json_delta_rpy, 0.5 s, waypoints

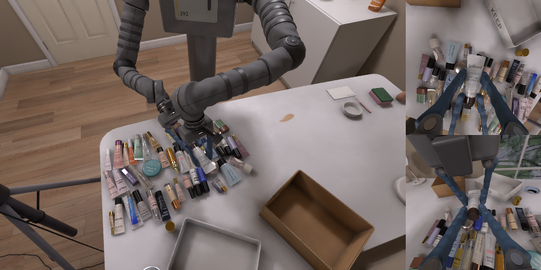R 602 91 161, 58 70 -42, 77 -64 0, 27. L 640 130 157, 15 14 -98, 71 -71 0, 36. Camera 1012 218 818, -57 -13 -81, -20 98 -2

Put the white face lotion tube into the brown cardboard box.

{"right": {"position": {"x": -2.4, "y": -2.0, "z": 2.6}, "rotation": {"roll": 0.0, "pitch": -0.1, "yaw": 0.1}, "grip": 0.48}, "left": {"position": {"x": 1.2, "y": 4.9, "z": 0.5}, "rotation": {"roll": 0.0, "pitch": 0.0, "yaw": 0.1}, "grip": 0.21}}
